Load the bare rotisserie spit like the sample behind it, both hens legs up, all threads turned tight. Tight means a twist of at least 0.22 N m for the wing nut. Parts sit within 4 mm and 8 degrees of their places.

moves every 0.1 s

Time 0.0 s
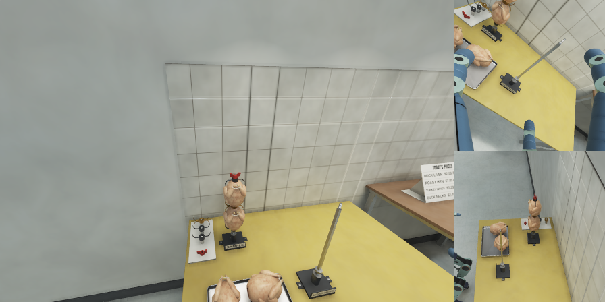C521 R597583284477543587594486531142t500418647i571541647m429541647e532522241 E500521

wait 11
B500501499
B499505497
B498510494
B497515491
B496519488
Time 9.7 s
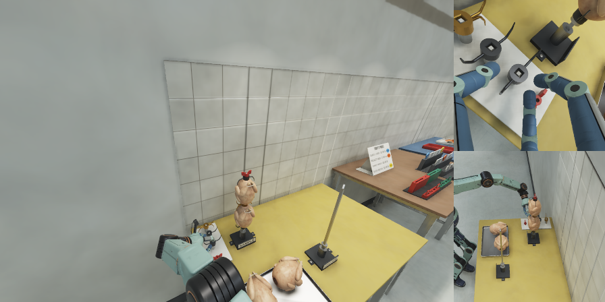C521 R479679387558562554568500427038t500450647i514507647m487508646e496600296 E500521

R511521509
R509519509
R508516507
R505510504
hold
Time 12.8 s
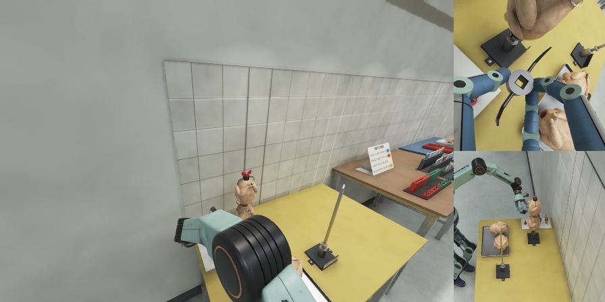C521 R506651376561564547569487429020t500466645i506507646m495508646e511564292 E500521

R546459485496502500500t500524493m508488492
R548462487497503500500t500522495m510482489
R549464490498503501500t500520496m509480489
R550465493499503502500t500519497
R552466496500503503500m510482489
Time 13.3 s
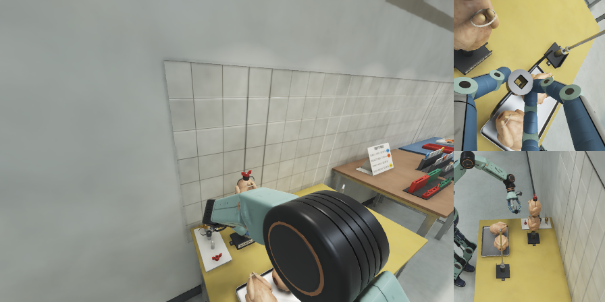C521 R533631371561567543567486427019t500464649i505506645m493506645e529542282 E500521

R553468497500503503500
R553469499501503502500
R554470500502503502500
R554471501502503503500
R555472502502502503500
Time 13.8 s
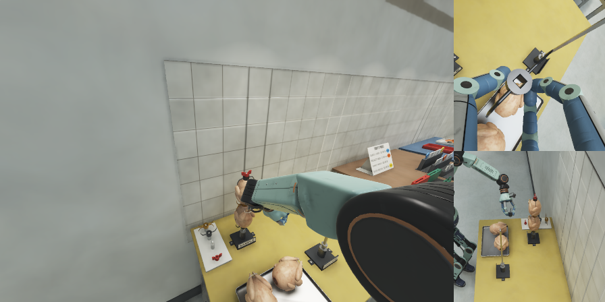C521 R560616371559569541564491424019t500464649i505506645m493505645e545531272 E500521

R555472503503502502500
R554472503504501501500
R555472503504500500500
R555472502504499500500
R554471501504498499500
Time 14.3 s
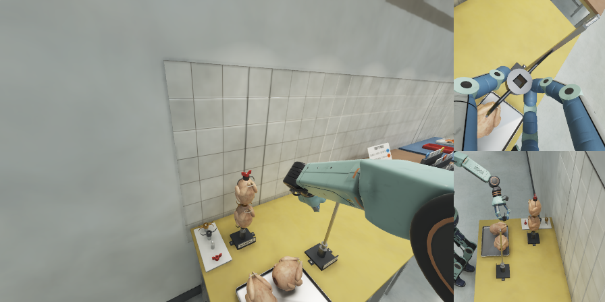C521 R593599373557568546564498423019t500464649i505506645m493505645e554526263 E500521

R553471499504498498500
R551471498504497498500
R547472497503497497500
R537476496502497497500
R527482497502497497500
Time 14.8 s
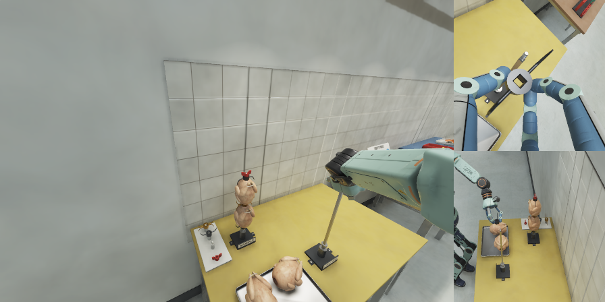C521 R618585372557563553568500427019t500464649i505506645m493505645e559524258 E500521

R515490498
hold
hold
hold
R505501509500498502500
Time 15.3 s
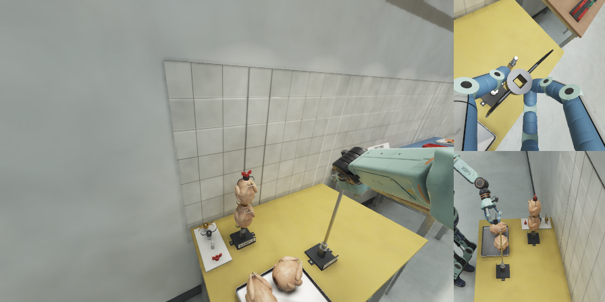C521 R620583372557562554569500428019t500464649i505506645m493505645e560524257 E500521

R511502519499497504500
R514505523499496505500
R512507521499496505500
R508510513500497504500
R504514506
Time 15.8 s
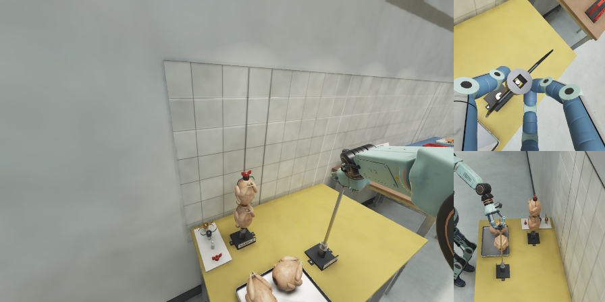C521 R626587382548567556573504432019t500464649i505506645m493505645e565528266 E500521

R501516502
R500518501500500500500
R500521500
R500525500
R499535499
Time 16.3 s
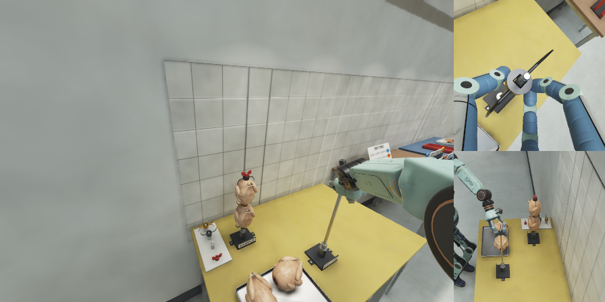C521 R626600382548567556573504432019t500464649i505506645m493505645e566530270 E500521

R499545500
R500550500
R500551500
R499551500
R499549500
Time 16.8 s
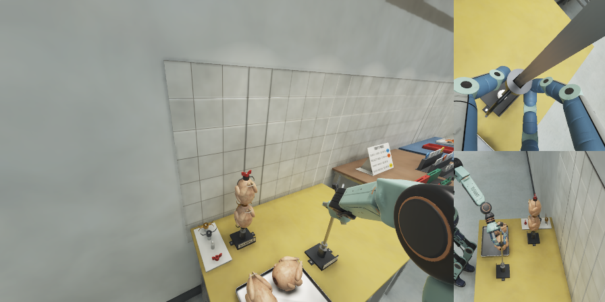C521 R626627382548567556573504432019t500464649i505506645m493505644e569536279 E500521

R499547499
R499546499
R500547500500500501500
R500549500
R500549500500500500500
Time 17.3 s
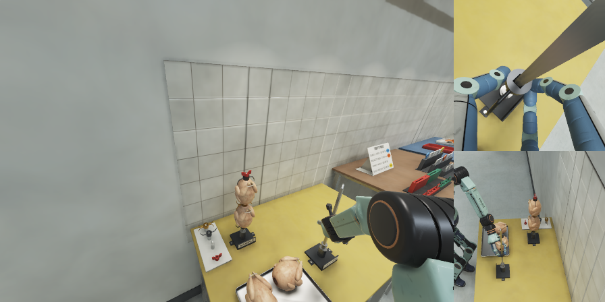C521 R626651382548568556573505432019t500464649i505506645m493505644e573547290 E500521

R499548500
R500541500
R500533500
R500523500
R500516500
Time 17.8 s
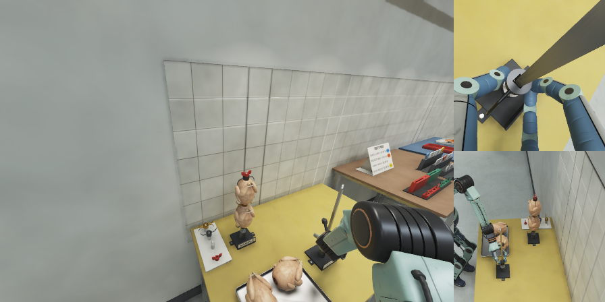C521 R626673382548567556573505432019t500464649i505506645m493505644e576560300 E500521

R500508500
R499503500
hold
hold
Rt500501498i494495496m507492495
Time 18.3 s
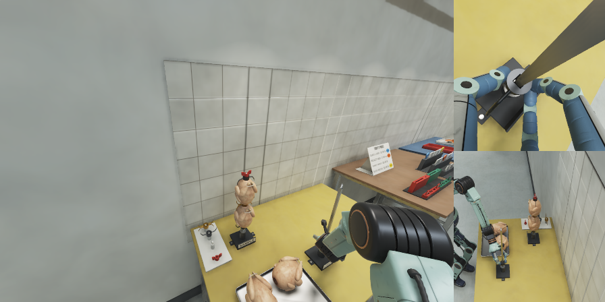C521 R626675382548567556573504432019t500464649i505506645m494505644e577562301 E500521

R499499499t500500499i500499500m500499500
Rt500498500i502501500m498501500
Rt500498500i504502500m495502500
Rt500495499i513507500m486507500
Rt500486498i531516500m469516501
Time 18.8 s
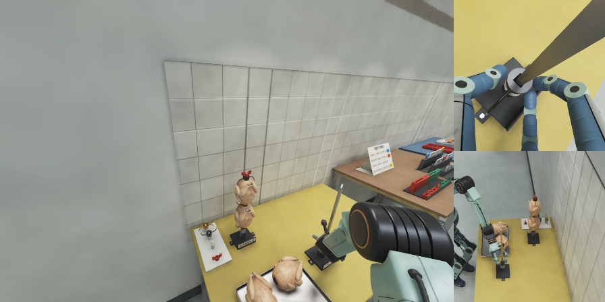C521 R626674382548567556573505432035t500458649i513510645m485509645e576561300 E500521

Rt500478498i537520501m463520501
Rt500471498i538520501m463521501
Rt500471499i535519500m466519500
Rt500481500i527515500m474515500
Rt500492500i517510499m483510499
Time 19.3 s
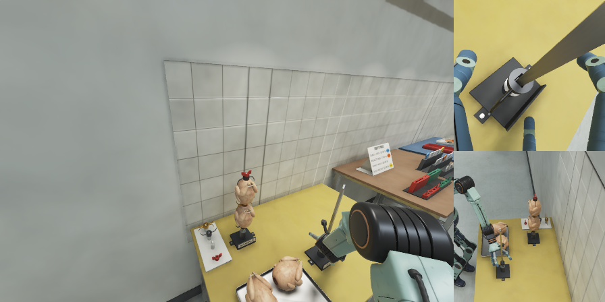C521 R626674382548567556573505432140t500420647i567539647m433538647e576561300 E500521

R497494495t500496499
R491486489t500497499
R482480484499498501500t500499499
R474478481496495503500
R469482482492491506500t500501500
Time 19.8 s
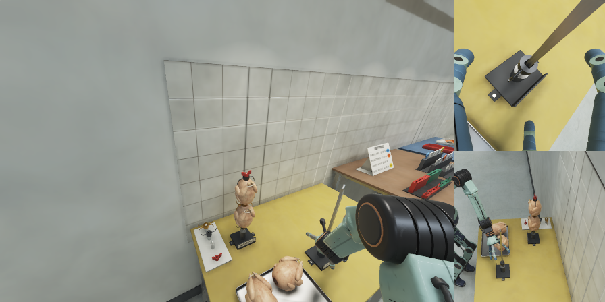C521 R617666375543571556577504436142t500418646i571541646m429541646e573551294 E500521

R466490487489486509500
R465496490487482512500
R467499490487481513500
R470499490488481513500
R471499491489479513500
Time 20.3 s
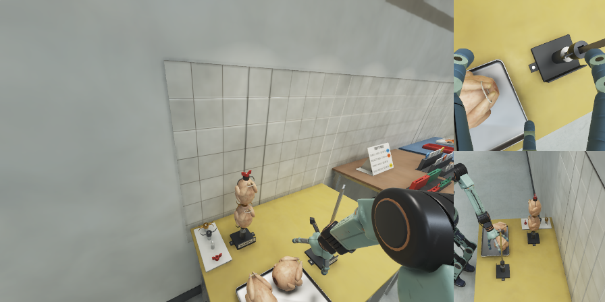C521 R598664369509588547592510463142t500418646i571541647m429541646e571543287 E500521

R472499492490479513500
R474500492490479513500
R476500494490478513500
R478500495490478512500
R479500495489479512500
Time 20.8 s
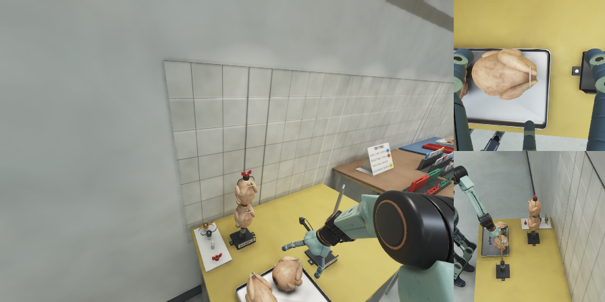C521 R583664364474593525596528498142t500418646i571541647m429541646e574546289 E500521

R481500495489479511500
R483501496489478510500
R484501496489478509500
R486500497490480508500
R488500498491482507500
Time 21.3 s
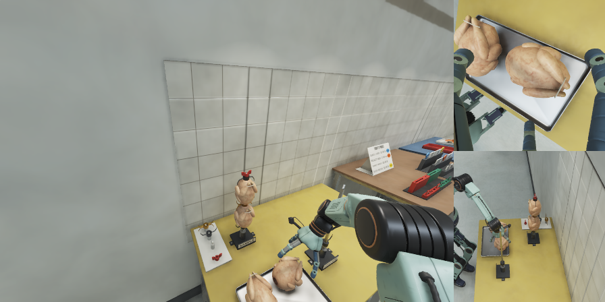C521 R573664361455589492585545527142t500418646i571541647m429541646e576557298 E500521

R491500499493486505500
R493501499494489504500
R495501499496493502500
R498501500498497501500
hold
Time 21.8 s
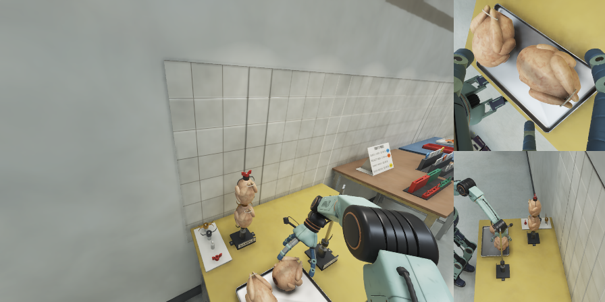C521 R571664360453586478578552535142t500418646i571541647m429541646e576565303 E500521

hold
R499509499
R497520498
R495527498
R495530498
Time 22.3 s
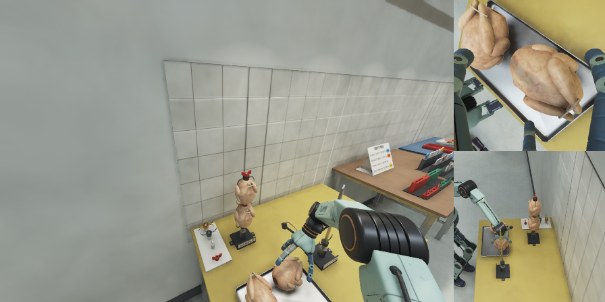C521 R569673359453586478578552535142t500418646i571541647m429541646e576569305 E500521

R495532497501500500500
R495531497
R495527498
R496522499
R498513499
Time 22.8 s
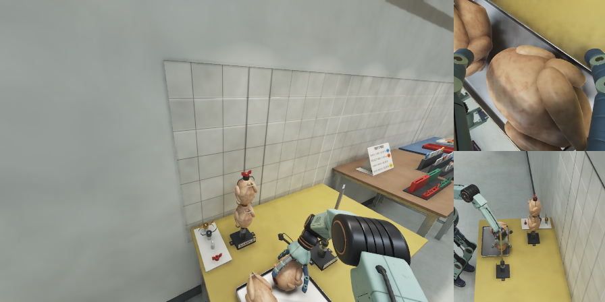C521 R567688358453586479578551536142t500418646i571541647m429541646e576577309 E500521

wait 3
Rt500506500i496497500m505497500
hold
Rt500505500i496497500m504497500
Rt500504500i496498500m504498500
Ri496498500m504497500
Rt500503500i496498500m504498500
Rt500503500i496498500m504498500
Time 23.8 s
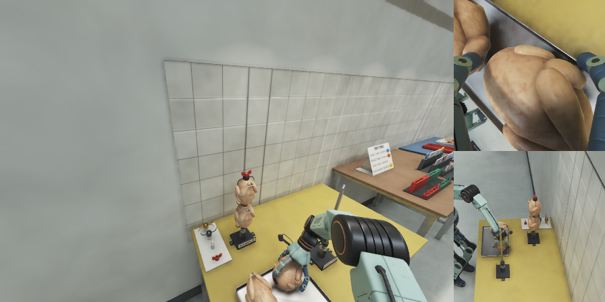C521 R567688358453586479578551536129t500427646i562536647m438536647e576577309 E500521

Rt500503500i496498500m504498500
Rt500503500i496498500m500501500
Rt500503500i496498500m499501500
Rt500503500i496498500
Rt500503500i496498500
Rt500503500i496498500
Rt500503500i501500500
Rt500502501i495497501m506496502
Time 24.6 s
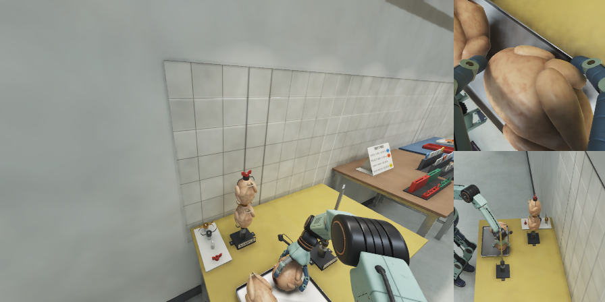C521 R567688358453586479578551536119t500434646i556533647m438536646e576577309 E500521

Rt500511501i483490500m519489502
Rt500521501i470483498m530482501
Rt500524500i468482497m532482500
R500493500i469484497
R500482500i472486498m531484500
R501470501i476491498m531481500
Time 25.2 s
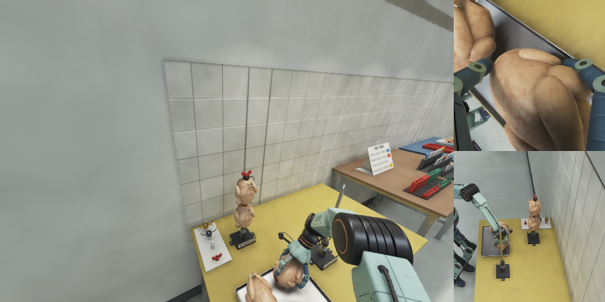C521 R567685358453586479578552536102t500442648i548526647m444532647e576575308 E500521

R502463501501500500500i475490498m530484499
R506456502505498501500
R511451505510495502500
R515448508516493503500
R518445512522490503500
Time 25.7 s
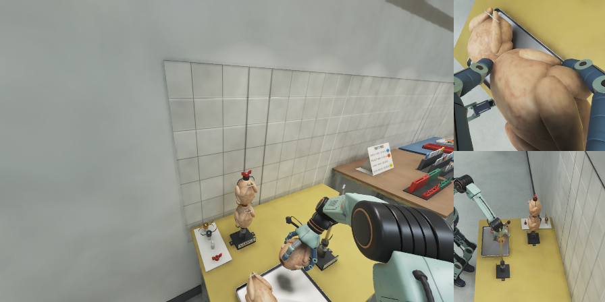C521 R572659361451587492573546552102t500442648i548526647m444532647e576559299 E500521

R519442514525488502500
R517443514526487500500
R515444514526487499500i475491497
R514442515526486497500
R514442515526486496500
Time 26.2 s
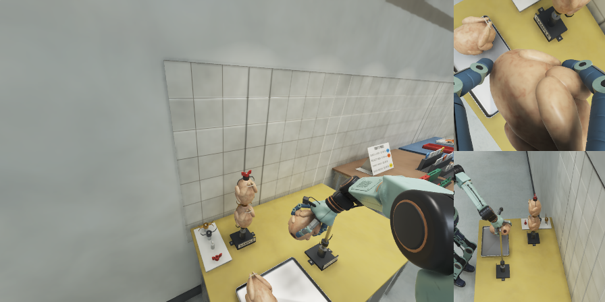C521 R580628370451584522555511583102t500442648i547526647m443531647e576543285 E500521

R514443515526486495500
R515443515527486493500
R516445514526486491500
R518447513526487490500
R522448513526487489500
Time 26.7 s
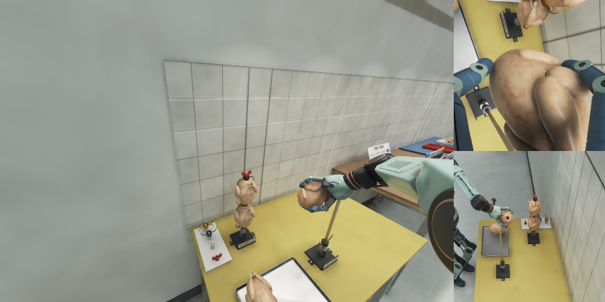C521 R590598379453574549529461587102t500441648i547526647m443530647e576536275 E500521

R526450512525487488500
R530452510525488487500i476492498m532487499
R535457508524489486500
R540461506523490484500
R542468504520492485500
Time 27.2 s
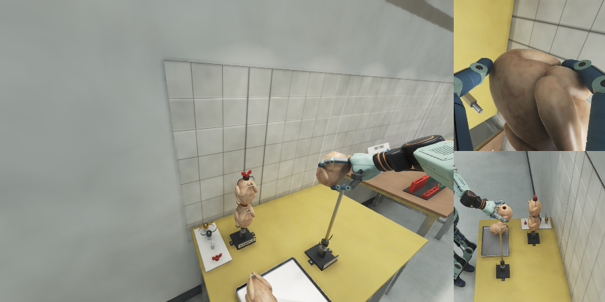C521 R609573385458559569496423563102t500441648i547526647m443530647e581535272 E500521

R541474502517494486500
R535483501513496488500
R529487500511497491500
R520492499507498494500
hold
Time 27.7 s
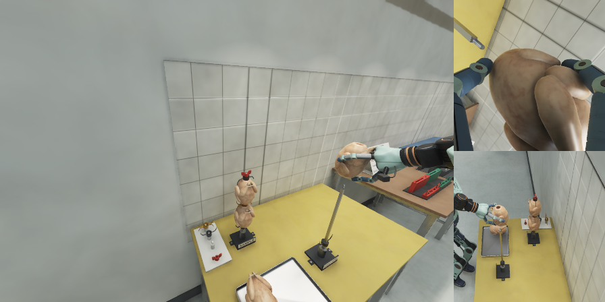C521 R624566385463552577477414546102t500441648i547526647m443530647e588539273 E500521

hold
hold
R500499499t499517499m533487499
R500502498499501498500
R499506497497504495500
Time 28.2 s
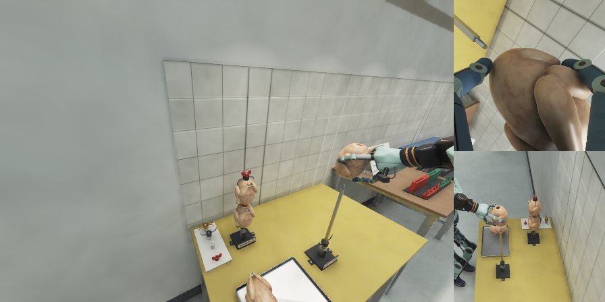C521 R624567385465553577476415548102t500441648i547525647m444530647e588539273 E500521

R497511496496505493500
R496517496495505492500
R498522497496504494500
R499523498
R500528499
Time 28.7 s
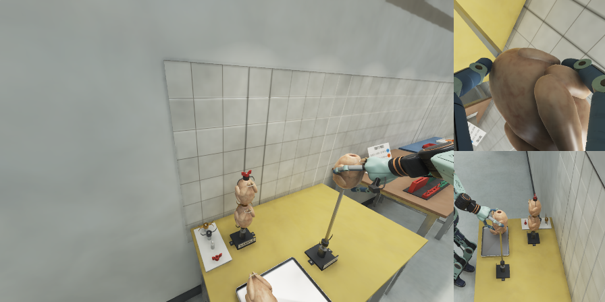C521 R624579384476560576472421554102t500441648i548525647m444530648e583535270 E500521

R500537499t499517499i475494498m532486498
R500544499
R500548499
R499549499t499517499m531487499
R499549499
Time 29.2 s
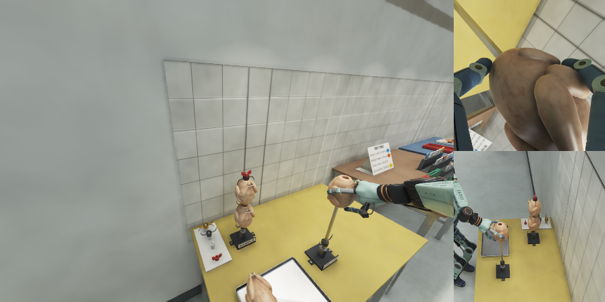C521 R624602384475560576472421554102t500441648i548525647m444530647e585538274 E500521

R499550499t499516499i475495498
R500549499
R500549499
R500549499
R499548499
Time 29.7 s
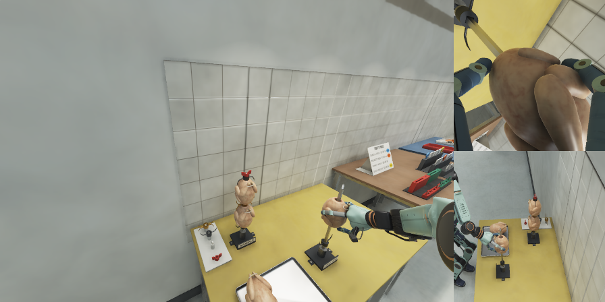C521 R624631384475560576472421554102t500441647i548525647m444530647e590546281 E500521

R499547499
R499542499
R500534498
R500522498
hold
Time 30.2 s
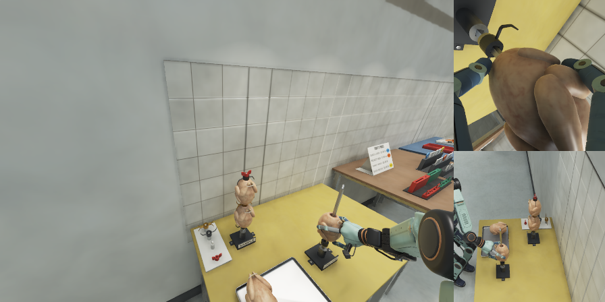C521 R623652384476561576472421554102t500440647i548525647m444530647e595556288 E500521

Rt499516500i475496498
R500498499t499516500m531487499
Rt499516500
R500502500t499516500
R501507500t499516499
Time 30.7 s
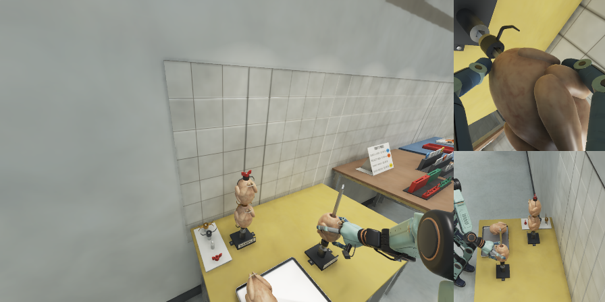C521 R623653384476561576472421554102t500440648i548525647m444530647e596557288 E500521

R501512500t499516499
R502513499501500499500t499516499
R501509499t499516500
R500504499t499516500
Rt499516500
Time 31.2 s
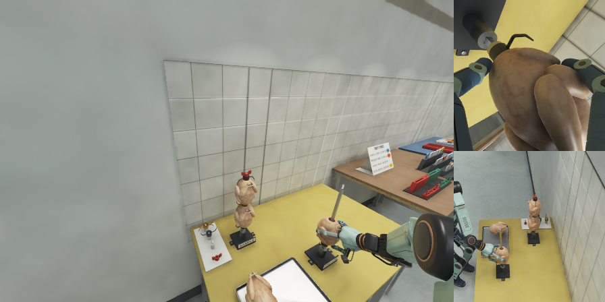C521 R624659384476560576471421554102t500440647i548525647m444530647e597560290 E500521

Rt499516499
Rt499516499
Rt499516499
R500499500t499511500i481497499m524490500
Rt500504500i494499500m508497501
R500498500t500499500i501501500m499501500
Rt500498500i502502500m498502500
Rt500496500i504504500m496503500
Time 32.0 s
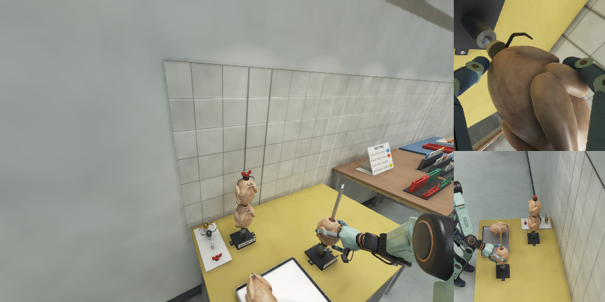C521 R624658385476560576471421554109t500436647i551526647m441530647e597560290 E500521

Rt500483499i518513499m487511499
Rt500477498i523517499m486512499
Rt500484499i519513498m490509499
Rt500495500i506505499m498502500
R500499498m502499500
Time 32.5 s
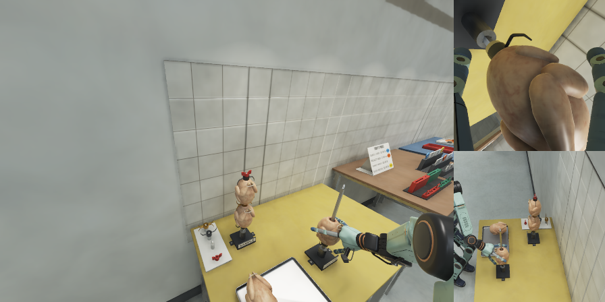C521 R624658385476560576471421554142t500415646i573542646m427542646e597560290 E500521

R501496495t500503500
R503491489t500502500
R505487483
R507482476
R509478472
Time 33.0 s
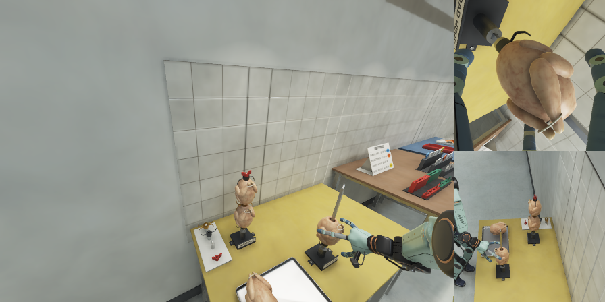C521 R627651375476560576472421554142t500418647i571541647m429541646e597554285 E500521

R509477473
R507481477
R504490487
hold
hold
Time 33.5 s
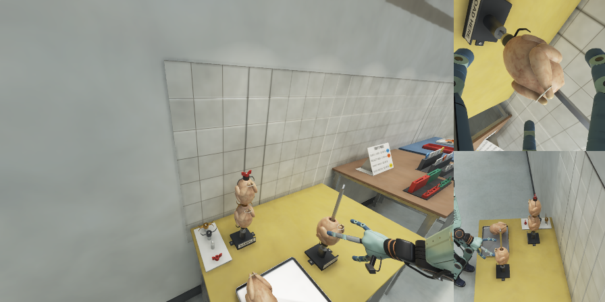C521 R629645367476560576471421554142t500418647i571541647m429541646e596547279 E500521

hold
E500502
E500518
E500548
E500580
E500602
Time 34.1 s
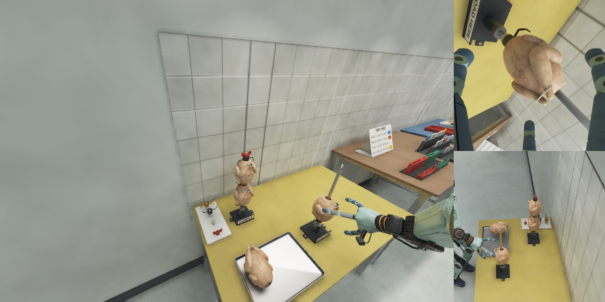C531 R629641368476560576471421554142t500418647i571541647m429541646e596543279 E500531

E500606
E500590
E500559
hold
hold
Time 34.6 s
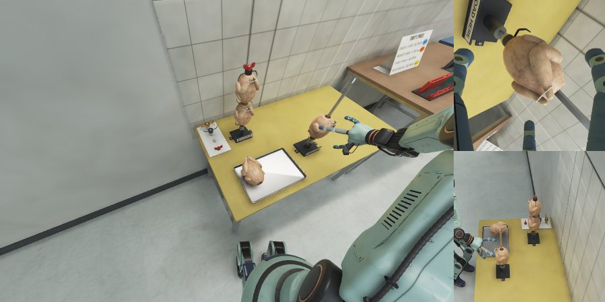C556 R630631372476560576472421554142t500418647i571541647m429541646e596534284 E500555

hold
hold
hold
hold
R494493499497504502500
R487486498494508503500
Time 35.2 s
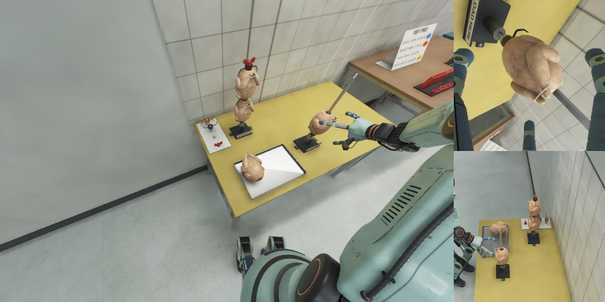C556 R629630372477561576474421556142t500418647i571541647m429541646e594532283 E500556

R479481498492511504500
R473479497491515505500
R467477496490520507500
R461478496490524508500
R456484496492526508500
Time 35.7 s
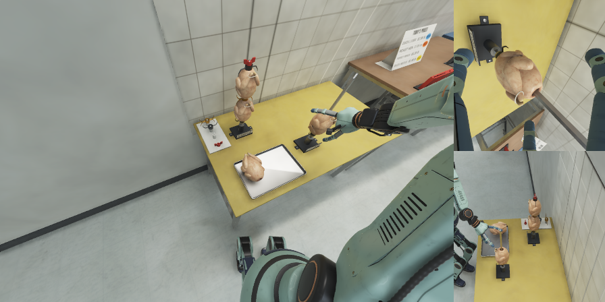C556 R611618370496573569509432573142t500418647i571541647m429541646e576518274 E500556

R454490495494528509500
R454497495497528509500
R456502495499526508500
R469505496500518506500
R481504498501511504500
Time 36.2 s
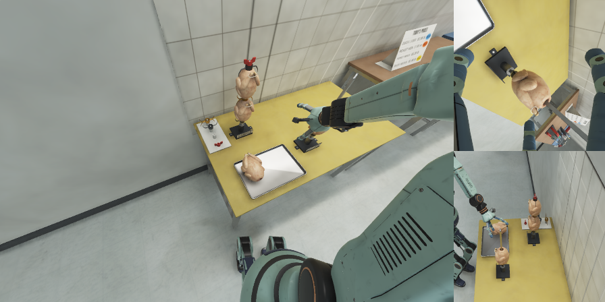C556 R591617368514576564546438563142t500418647i571541647m429541646e561512266 E500556

R487505499501508503500
R487506498500507503500
R487505498500507502500
R487504499501507502500
R487505499502507502500
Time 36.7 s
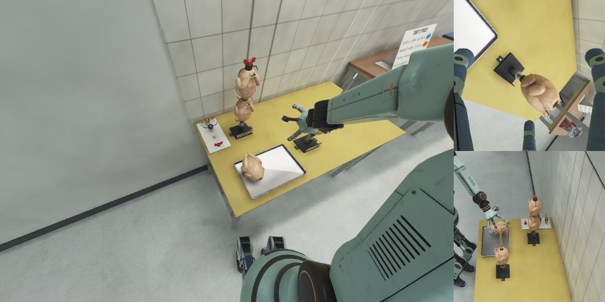C556 R583620367520576562559440554142t500418647i571541647m429541646e559512266 E500556

R487505498502507502500
R476510497503512503500
R458518495506521505500
R448523494510525506500
R447523493514523506500
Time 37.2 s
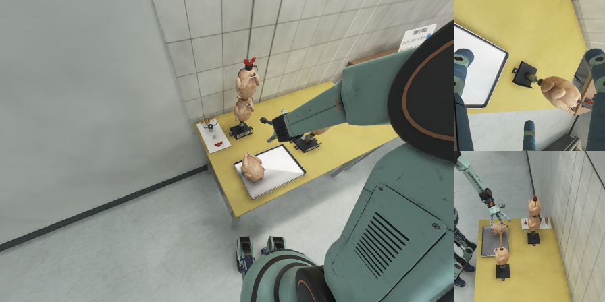C556 R564628364535570562577441524142t500418647i571541647m429541646e552514272 E500556

R451521493517519507500
R453518494520515508500
R458515494521512508500
R465510496519508508500
R473506497516505507500
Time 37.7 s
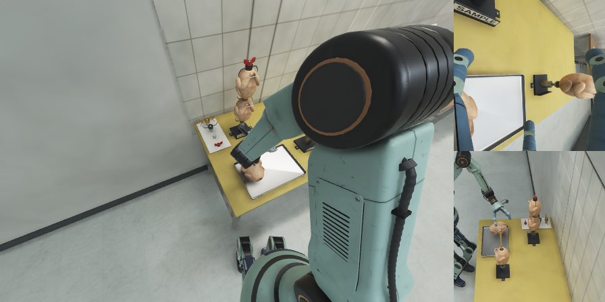C556 R543635361542554573586450487142t500418647i571541647m429541646e536523283 E500556

R481504497513503506500
R489502498508502504500
R495501499
hold
hold
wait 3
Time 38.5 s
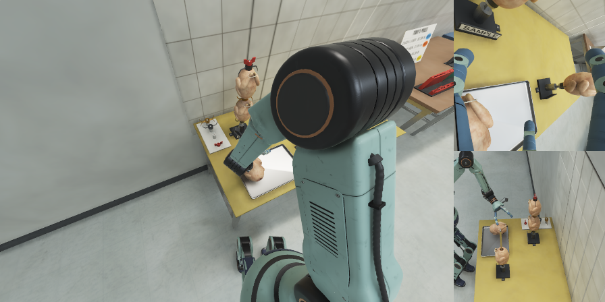C556 R537636360541546578588458479142t500418647i571541647m429541646e531527286 E500556

hold
B500501500
hold
hold
hold
hold
